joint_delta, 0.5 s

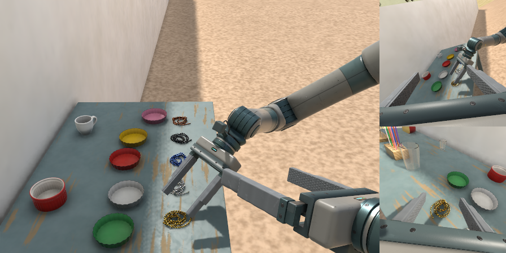R joints 42 23 -50 109 -151 62 22, 703 15 883, 65 52 -56, 63 -78 1, 90. L joints 45 77 -36 128 111 -31 138, 558 232 1136, 52 -81 -27, -84 -43 -32, 128. Torso joints 680. Camera 671 634 1472, 1 -86 -52, -100 0 -1

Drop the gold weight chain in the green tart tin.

R497492499485499490499500
